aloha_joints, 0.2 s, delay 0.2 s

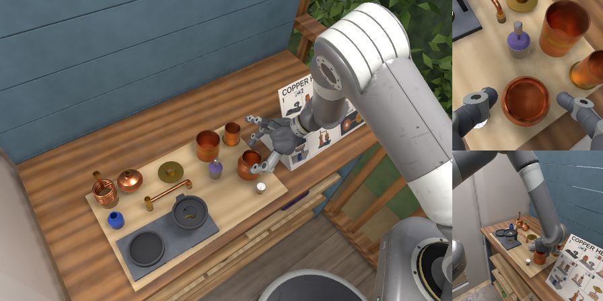R joints 17 55 -36 118 83 68 -80, 504 -281 106, 53 21 -82, 38 -93 1, 79, tips 0 -53 176, 30 125 156, 0 50 178, -30 125 156. Torso joints 925. Base. Camera 424 313 940, 16 -56 -81, -92 -38 7
[0.292, 0.954, -0.631, 2.066, 1.441, 1.190, -1.397, 0.52, 0.000, -0.053, 0.176, 0.030, 0.125, 0.156, 0.000, 0.050, 0.178, -0.030, 0.125, 0.156, 0.925, 0.000, 0.000, 0.000]

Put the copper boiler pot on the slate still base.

[0.300, 0.980, -0.619, 2.056, 1.467, 1.189, -1.417, 0.52, 0.000, -0.053, 0.176, 0.030, 0.125, 0.157, 0.000, 0.050, 0.178, -0.030, 0.125, 0.157, 0.925, 0.000, 0.000, 0.000]
